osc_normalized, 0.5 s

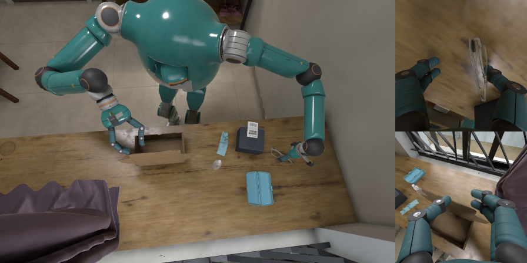R 491 -9 685, 55 57 -61, 72 -70 0, 37, tips 0 -28 146, 12 26 147, -12 26 147. L 266 636 394, -14 2 -99, 75 -65 -13, 83, tips 0 51 145, 12 -48 147, -12 -48 147. Base. Camera 617 217 1354, -33 -4 -94, -26 96 5

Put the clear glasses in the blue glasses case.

[0.000, 0.000, 0.000, 0.000, 0.000, 0.000, 0.41, 0.000, 0.000, 0.000, 0.000, 0.000, 0.000, 0.000, 0.000, 0.000, 0.022, -0.018, -0.015, -0.056, -0.074, 0.002, -0.45, 0.000, 0.020, 0.005, 0.000, -0.015, 0.001, 0.000, -0.015, 0.000, 0.000, 0.000, 0.000]
